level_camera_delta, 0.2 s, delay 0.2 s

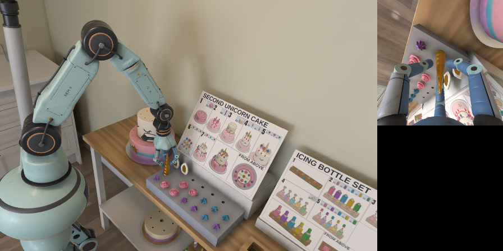R -33 777 898, 11 99 -3, 68 -5 73, 31, tips 0 -25 146, 20 12 146, -20 11 146. Base. Camera 845, 5 54 84, 100 -8 0

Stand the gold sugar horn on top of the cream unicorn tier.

R500524500500500500478t500510497i488493496m512493496 B500500500
